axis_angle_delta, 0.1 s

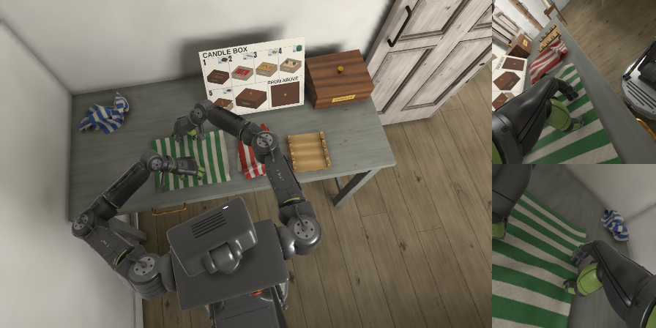R 592 73 836, 0 0 -100, 18 98 0, 44, tips 15 17 124, 24 76 125, 6 76 125, -10 40 66, -21 39 60. L 411 86 836, 0 -1 -100, 8 100 -1, 44, tips 15 -17 125, 24 -76 125, 6 -77 125, -10 -40 66, -21 -40 59. Base. Camera -54 -41 2052, 36 -8 -93, -25 -97 -2

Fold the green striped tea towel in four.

right position: 0.0 0.0 -0.3; rotation: -0.81 0.33 -0.49 0.2; gripper: 2.6; thumb: 0.1 1.6 -0.2; index: -0.1 -0.7 -0.1; middle: 0.0 -0.7 -0.2; ring: 0.0 0.0 -0.2; little: 0.0 0.0 -0.2
left position: 0.0 0.0 -0.3; rotation: -0.46 0.83 0.31 0.1; gripper: 2.8; thumb: 0.2 -1.5 -0.2; index: 0.0 0.7 0.0; middle: 0.0 0.7 -0.1; ring: 0.0 0.0 -0.2; little: 0.0 0.0 -0.2
